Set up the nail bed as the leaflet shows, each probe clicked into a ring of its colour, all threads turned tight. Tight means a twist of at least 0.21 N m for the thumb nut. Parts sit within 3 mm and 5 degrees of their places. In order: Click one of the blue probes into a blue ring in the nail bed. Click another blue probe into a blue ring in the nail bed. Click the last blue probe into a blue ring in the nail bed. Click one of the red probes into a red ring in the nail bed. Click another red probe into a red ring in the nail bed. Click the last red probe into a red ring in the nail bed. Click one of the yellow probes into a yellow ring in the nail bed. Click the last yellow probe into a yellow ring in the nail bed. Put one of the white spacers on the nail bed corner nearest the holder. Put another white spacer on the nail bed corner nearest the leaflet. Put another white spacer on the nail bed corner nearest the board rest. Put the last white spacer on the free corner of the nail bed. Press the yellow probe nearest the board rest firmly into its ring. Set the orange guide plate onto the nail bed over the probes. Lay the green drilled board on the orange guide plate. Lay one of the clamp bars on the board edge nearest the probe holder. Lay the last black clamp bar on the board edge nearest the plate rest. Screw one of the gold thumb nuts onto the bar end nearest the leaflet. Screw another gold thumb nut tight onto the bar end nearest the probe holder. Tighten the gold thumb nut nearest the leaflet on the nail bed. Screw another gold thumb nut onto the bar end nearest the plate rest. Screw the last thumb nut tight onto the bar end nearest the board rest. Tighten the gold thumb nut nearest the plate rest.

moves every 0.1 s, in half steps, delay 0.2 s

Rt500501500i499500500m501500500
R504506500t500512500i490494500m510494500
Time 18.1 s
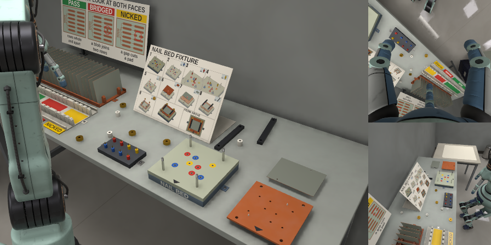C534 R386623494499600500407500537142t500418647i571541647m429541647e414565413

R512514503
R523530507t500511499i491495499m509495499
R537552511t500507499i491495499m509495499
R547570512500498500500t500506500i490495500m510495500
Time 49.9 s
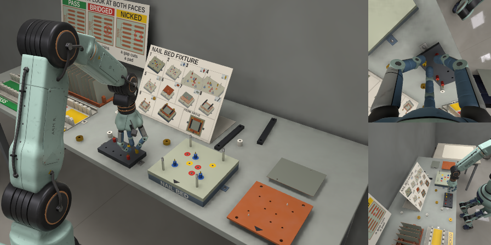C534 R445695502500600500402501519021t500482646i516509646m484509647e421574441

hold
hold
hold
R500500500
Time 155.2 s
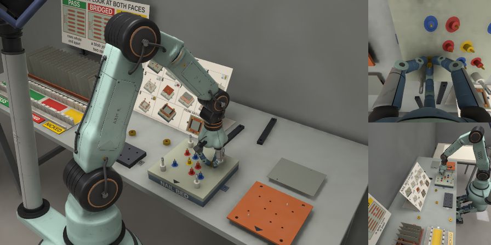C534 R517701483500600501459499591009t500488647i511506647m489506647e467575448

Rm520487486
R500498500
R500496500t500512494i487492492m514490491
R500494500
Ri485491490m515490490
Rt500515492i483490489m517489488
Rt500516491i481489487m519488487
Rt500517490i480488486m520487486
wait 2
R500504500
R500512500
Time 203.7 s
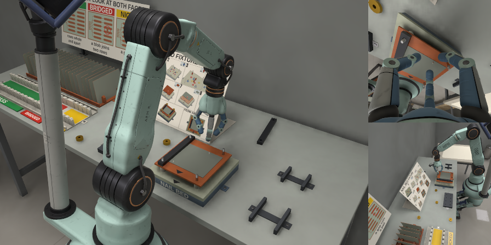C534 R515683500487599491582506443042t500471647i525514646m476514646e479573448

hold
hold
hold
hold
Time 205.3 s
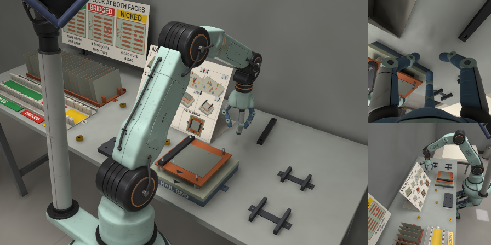C534 R544690520492600494585504447047t500469647i527516646m473516646e497587464

R582524557507498495500
R580524556507496495500
R578524556505496495500
R570524549505496495500
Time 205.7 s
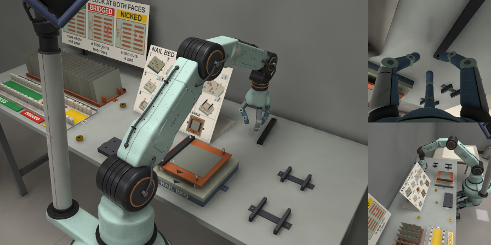C534 R562695532496600497586502449047t500469647i527516646m473516646e507601473

R561526542505498495500
R535526525
R511526509
R500516502
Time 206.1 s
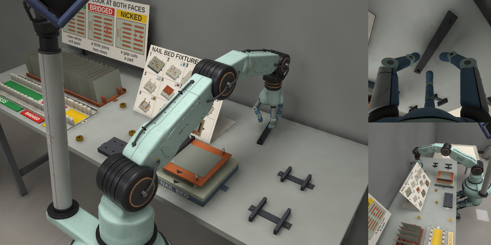C534 R576701542499600500587501451047t500469647i527516646m473516646e517620480

R498506500
hold
hold
hold
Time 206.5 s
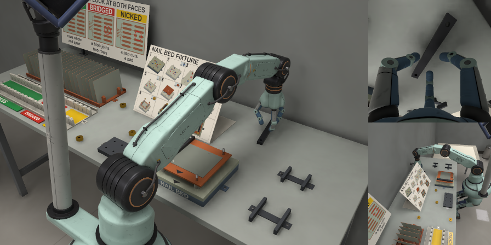C534 R576703542499600500587501451047t500469647i527516646m473516646e518624481

R500508500500498498500
R502516500
R502524500
R502528500502500500500
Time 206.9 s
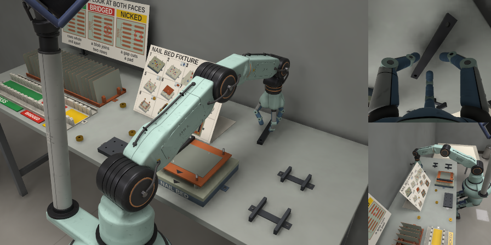C534 R576705542500600500587500452047t500469647i527516646m473516646e518623481

R500526502
R498520500
hold
hold
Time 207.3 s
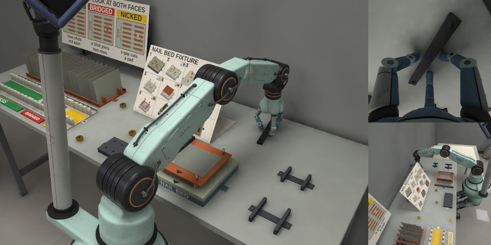C534 R577710542500600501587501452047t500469647i527516646m473516646e518625481

hold
Rt500505500i496498500m504498500
hold
Rt500505500i496498500
Rt500505500i496498500m504498500
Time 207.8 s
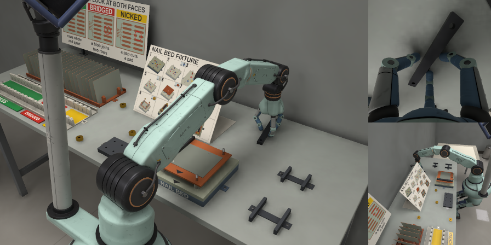C534 R576711542500600501587501452043t500471647i526515646m474515646e518625481

Rt500505500i496498500m503498500
Rt500505500i496498500m503498500
Rt500501500i496497500m504498500
Ri496497500m499500500
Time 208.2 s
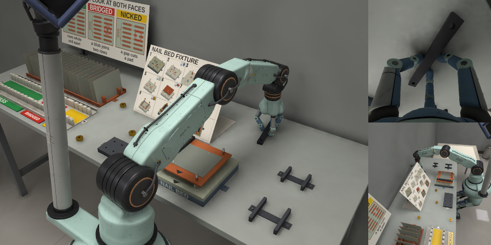C534 R576711542500600501587501452033t500477647i521513646m478513646e518625481

Ri496497500m499500500
Rt500502500i499499500m500499500
R500502500t500507498i495496498m506496498
Rt500511496i490493495m512493496
R502500500t500513494i487491492m514491493
R502488500i488491493m511492494
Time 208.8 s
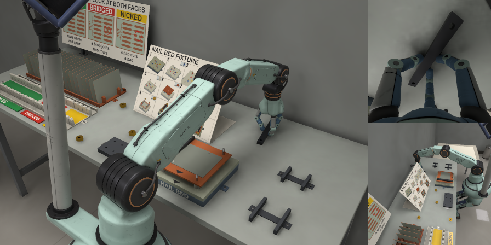C534 R576711542500600501587501452029t500477647i518512647m480512646e518625481

R499474496t500514494i491490494m507492496
R483462476t500513495i491492495m508492496
R468458450502502502500
R457460428502504502500
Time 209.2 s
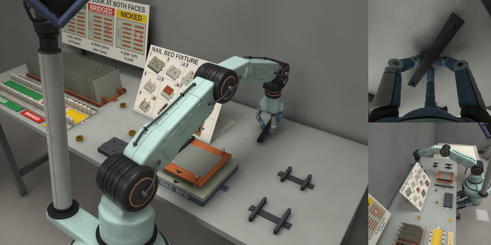C534 R576707541500600501587501452022t500478647i513511644m486511644e518624481

R450466419500504502500i494492496
R448470415500504504500
R446474413500504504500
R446474413500504504500
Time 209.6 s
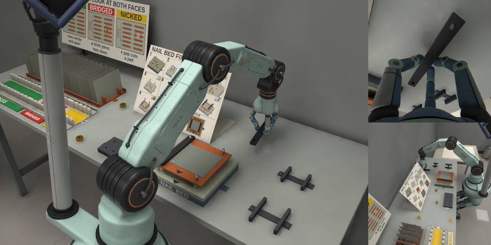C534 R566699526499600502586502449020t500478647i511511644m488511644e511603472

R446474415500504504500
R446474415500504504500i495491496m506492496
R444472416501504504500
R440472418501504504500
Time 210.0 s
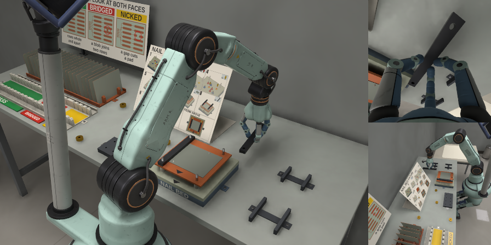C534 R554694507497600503584504447020t500478647i511511644m488511644e501586459

R435474419500504504500
R433474425500504504500
R430474429500504504500
R423474436500504504500i496490496m505491496
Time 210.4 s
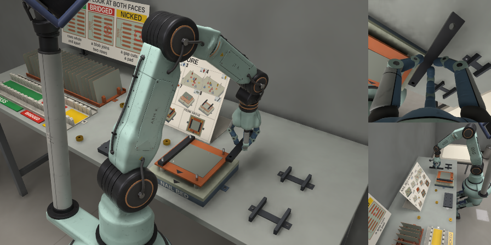C534 R541688490495600505583507444020t500478647i511511644m488511644e489575447

R420476444500504504500
R419482452500504504500
R427492459500504504500i493492496m507493496
R457508474
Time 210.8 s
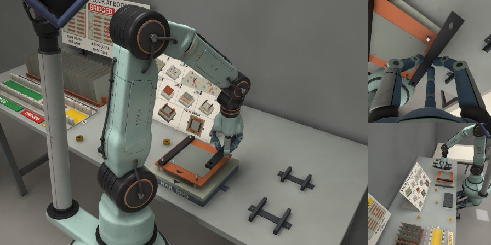C534 R524683476494600506581508442020t500477647i512510644m488510644e474567435

R485520492500502502500
R500516500
hold
R500500500
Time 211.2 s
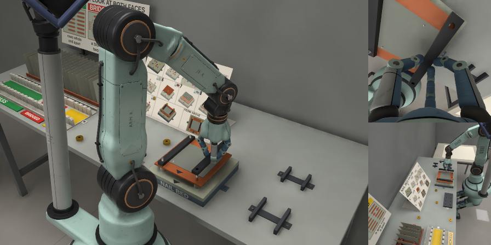C534 R516685472493600506579510440020t500478647i511511644m489511644e466566430

hold
hold
hold
hold
